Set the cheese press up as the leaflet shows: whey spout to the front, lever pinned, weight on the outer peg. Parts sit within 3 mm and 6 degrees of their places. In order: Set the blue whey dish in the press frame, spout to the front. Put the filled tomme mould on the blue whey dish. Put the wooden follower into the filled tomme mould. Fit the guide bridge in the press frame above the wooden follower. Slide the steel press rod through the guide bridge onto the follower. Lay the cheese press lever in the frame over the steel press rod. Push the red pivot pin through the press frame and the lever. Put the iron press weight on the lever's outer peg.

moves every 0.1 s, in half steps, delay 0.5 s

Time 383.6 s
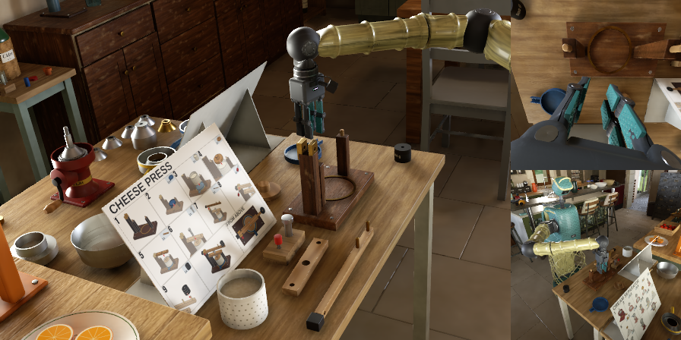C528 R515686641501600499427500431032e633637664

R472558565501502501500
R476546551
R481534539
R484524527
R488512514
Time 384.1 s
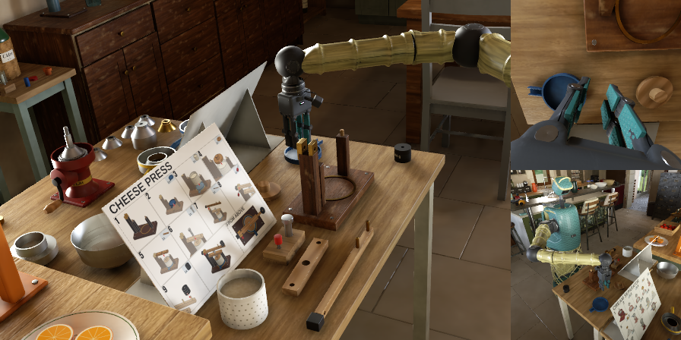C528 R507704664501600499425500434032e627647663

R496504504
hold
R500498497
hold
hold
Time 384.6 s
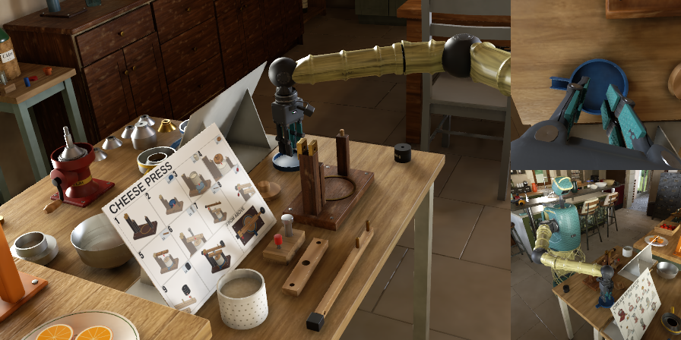C528 R502715676501600499425500434032e621652660

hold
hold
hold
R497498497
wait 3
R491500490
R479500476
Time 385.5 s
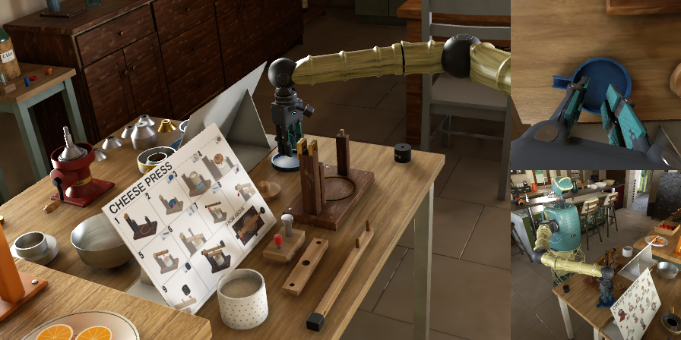C528 R502715676500600500425500434032e620652660

R462500461
R454498455e459506481
R464498463
R479500476
R491498490
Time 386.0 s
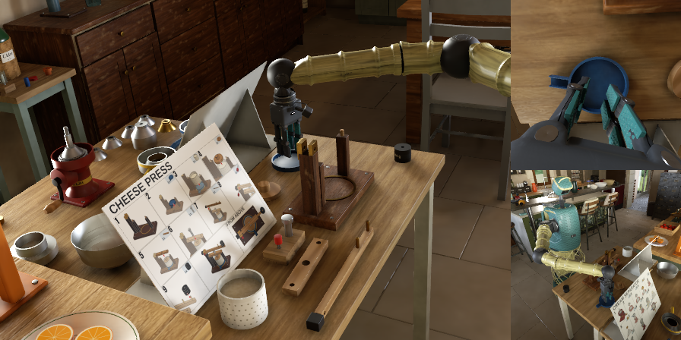C528 R499715674500600500425500434032e618652659

hold
R497500497
hold
hold
R501500501
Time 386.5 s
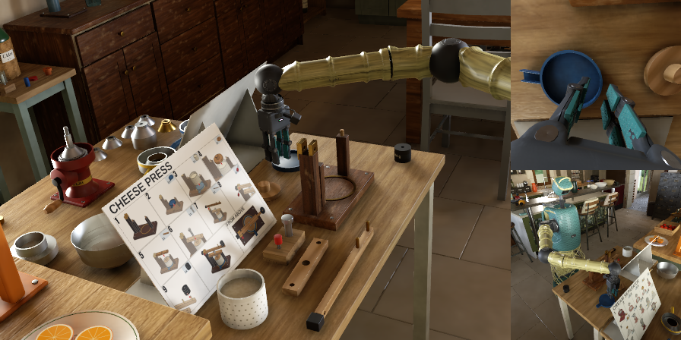C528 R492715666500600500425500434032e611653656

hold
hold
R500512500500502500500
R499524499500504500500
R499530499500504500500
R500524500
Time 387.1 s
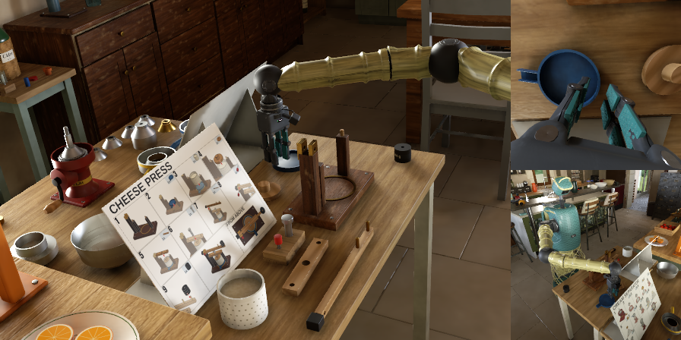C528 R491715666500600500425500434032e611653656

R500514500
R500508500
hold
hold
R500498500500500500474
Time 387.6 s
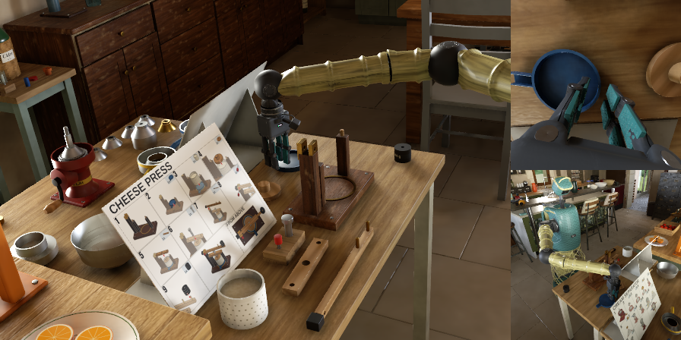C528 R491720666500600500423500436032e611655655

hold
hold
hold
hold
hold
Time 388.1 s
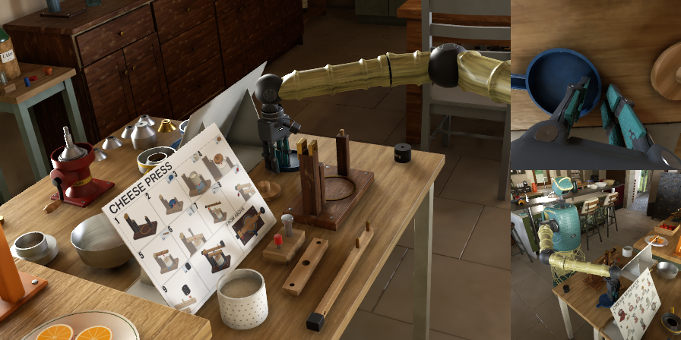C528 R491722666500600500423500436032e611656655

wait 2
R501486499
R500472497501502499500
R496454493500508500500
R492444485500518500500
R491446478501526499500
R489454472501532499500
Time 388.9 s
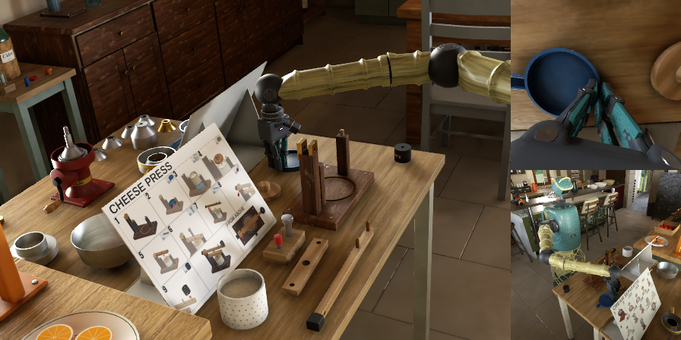C528 R491722666500600500423500436008e611656655

R487464471500536500500
R490472471500536500500e493496495
R493476468500536500500e495498497
R493478466499536499500e496490496
R496478463499536499500
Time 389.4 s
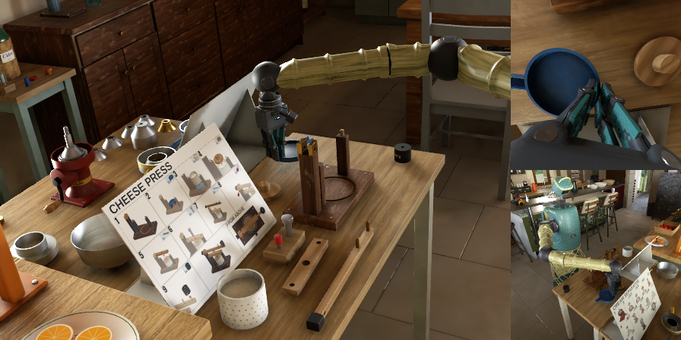C528 R490710662501600500414501449008e609649655

R499478463501536499500
R505480463501536499500
R511482461500536500500
R518486460500536500500
R526490460499536499500
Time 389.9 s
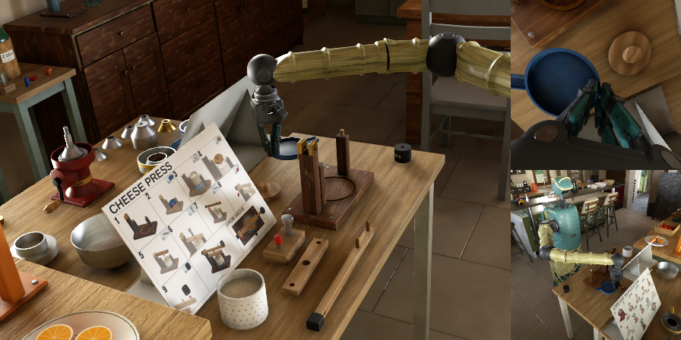C528 R488704655500600500403500477008e608648654

R536496462499536499500
R544502463499536499500
R554508465500536500500
R561516466500534500500e554512524
R568524468499534499500
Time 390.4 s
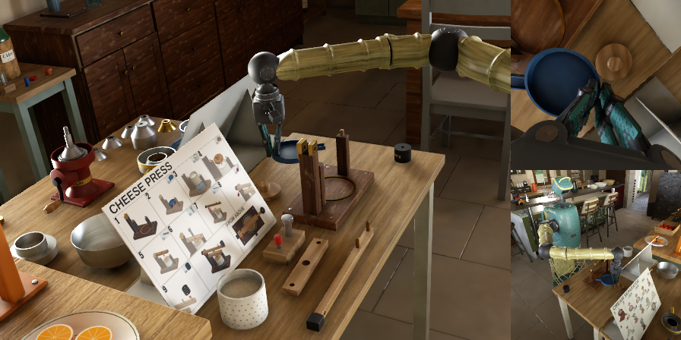C528 R491699644500600500401500515008e611644655

R568532471497534497500
R558534478499526499500
R543536482499518499500
R526530490499510499500
R510524496499504499500
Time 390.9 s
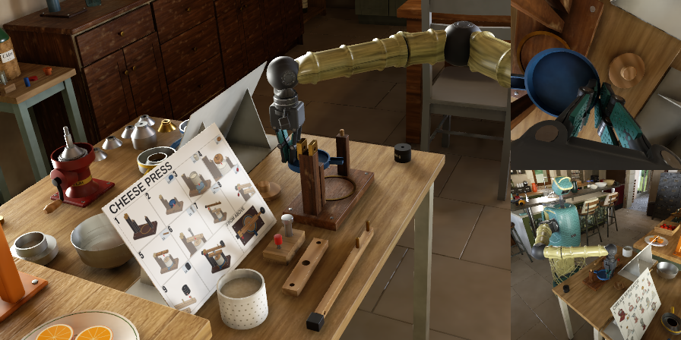C528 R503701635499600501410499544008e621644660

R501516499
R500508500
hold
hold
hold
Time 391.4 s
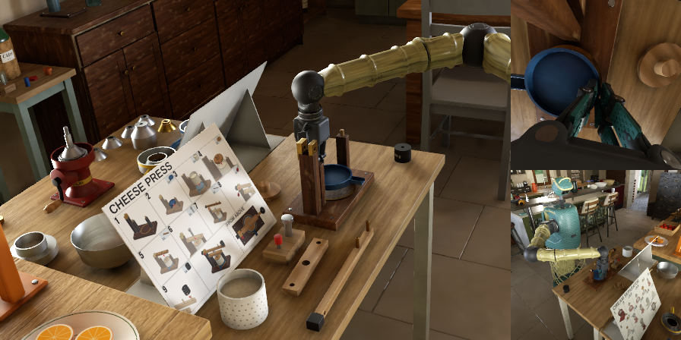C528 R516710630500600500422500563008e632648664

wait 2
R500506497499502499500
R499514496
R499514499500502500500
R500508500
R501506499
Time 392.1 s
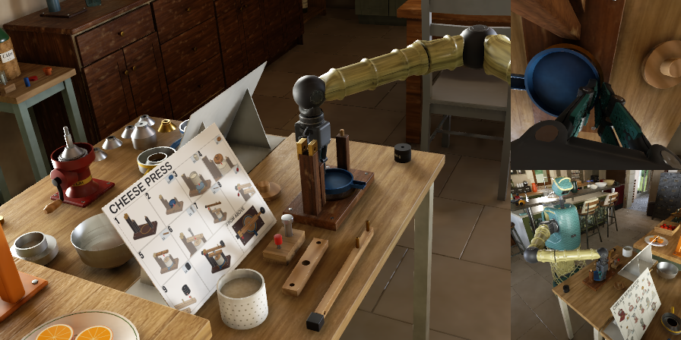C528 R517712630500600500422500563008e632649665

R500506497e500508500
R499504499e500508500
R500500500e500504500
Re500500500
hold
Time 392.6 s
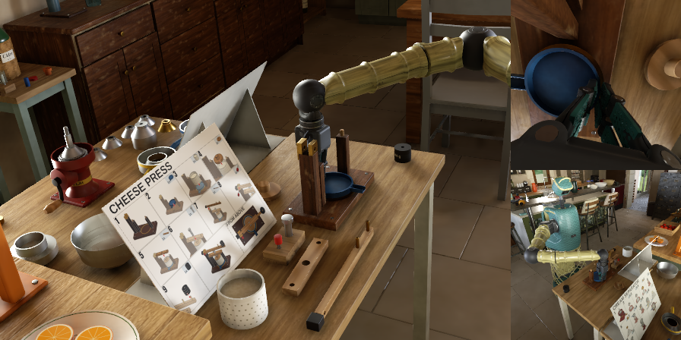C528 R516715630500600500423500564008e631650664

R500500500500500500514
hold
hold
hold
R500498497
R500486497
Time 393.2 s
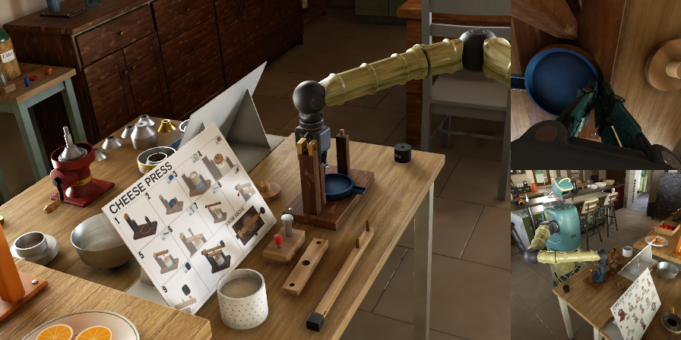C528 R516716630500600500423500564008e631651664

R499466499
R499436499
R495414494500500500540
R491400487500498500540e488456492
R485394481500498500540e479458489
R479394471500498500540
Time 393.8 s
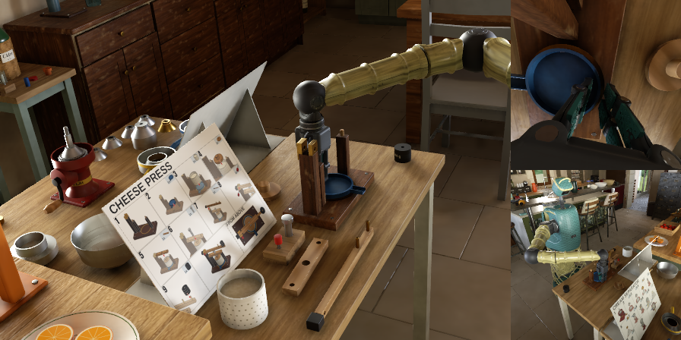C528 R516714630500600500423500564023e631649664

R472400460501498499540
R463408450501498499534
R458418441500498500500
R453434430500496500500e435468464
R449448419500494500500e429476459
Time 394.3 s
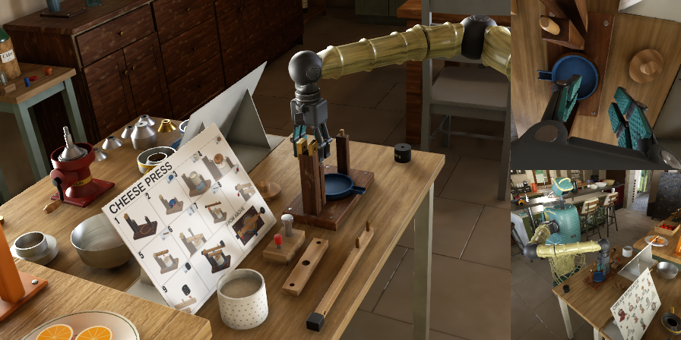C528 R515692627500600500423500563066e630640663

R445470409500492500500
R448488404500492500500
R451508401500492500500
R456524403500492500500
R458536403499492501500e436520458
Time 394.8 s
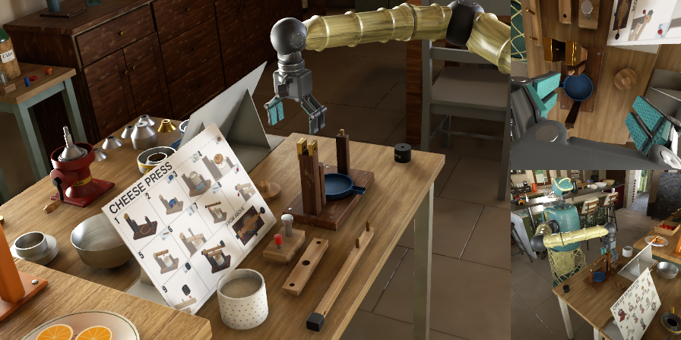C528 R503667611500600500421500561112e612626653

R463540405499492501500
R467544403
R470544404500496500500
R470544401
R470544404500496503500
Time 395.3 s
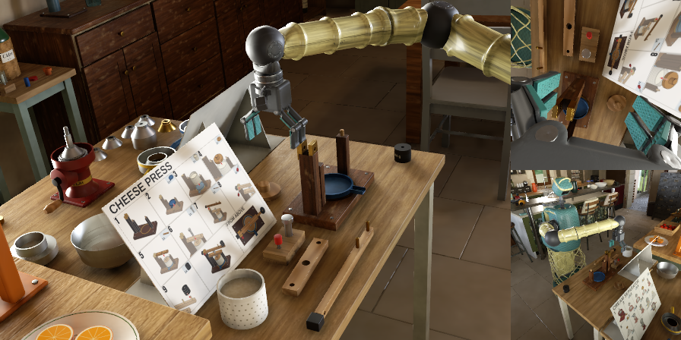C528 R492667587501600500417501555112e597624642

R471544405e445526447
R470544404
R470546404
R471546402
R471544402
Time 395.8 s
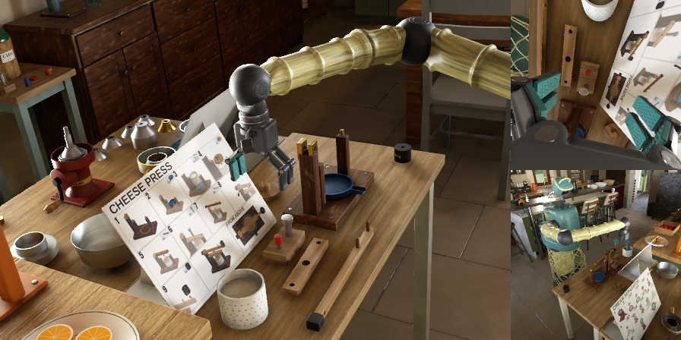C528 R482679561501600500414501551112e581629629

R472544406
R475538418
R480532432
R486524451
R490516468
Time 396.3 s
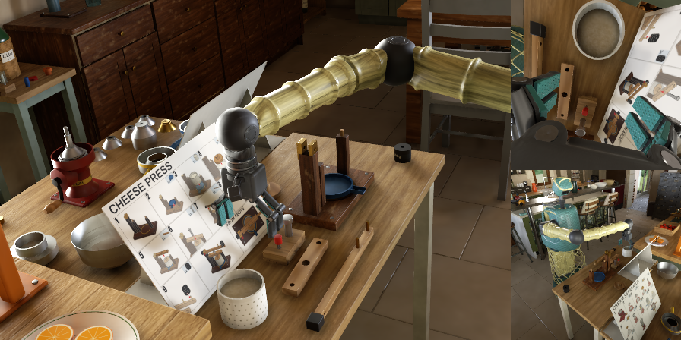C528 R474692532500600500414500550112e563636609

R497506484
R499500496500498500500
hold
hold
hold
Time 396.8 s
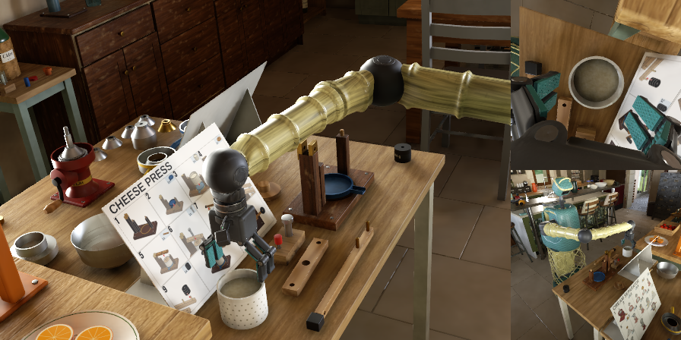C528 R468701514500600500414500550112e555640596

hold
hold
R501500501
hold
R501500501
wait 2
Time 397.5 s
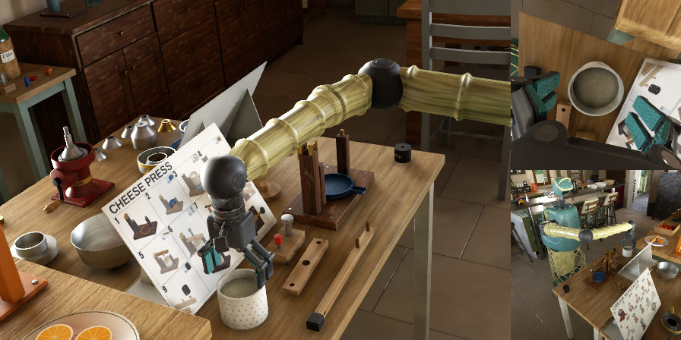C528 R468702512500600500413500550112e555640595

R500516500500502500500
R501532501499502501500e500524506
R501544501e500530506
R501546501e499526501
R501538499e497524500
R500524497
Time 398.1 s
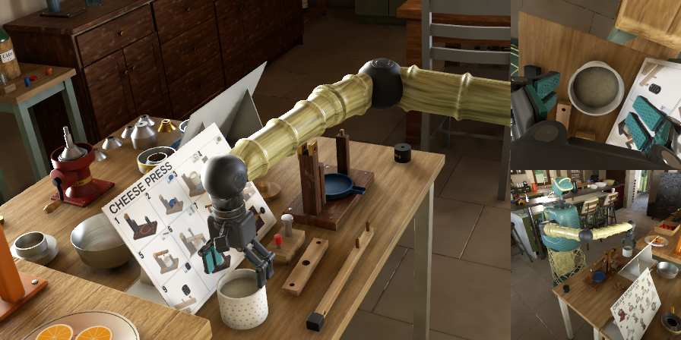C528 R468702513500600500413500550112e555640595

R500514500
R500510500
hold
R500500500500500500476
hold
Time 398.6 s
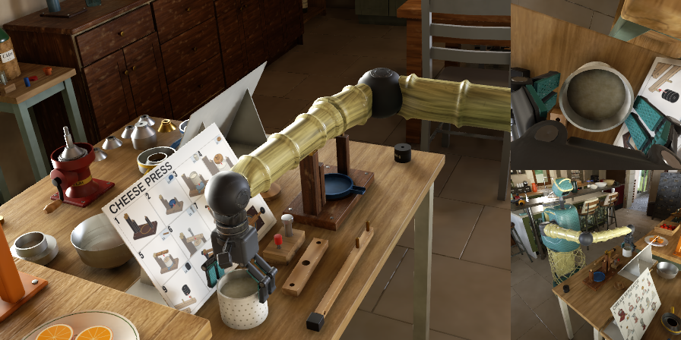C528 R468712513500600500414500550112e555646596

hold
hold
hold
hold
R501486499
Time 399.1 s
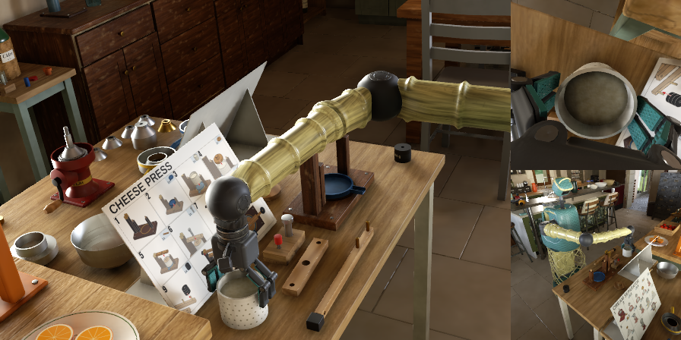C528 R468714513500600499414500550112e555648596

R504468502
R516444515
R534428532
R553426550
R566432562
R573440566
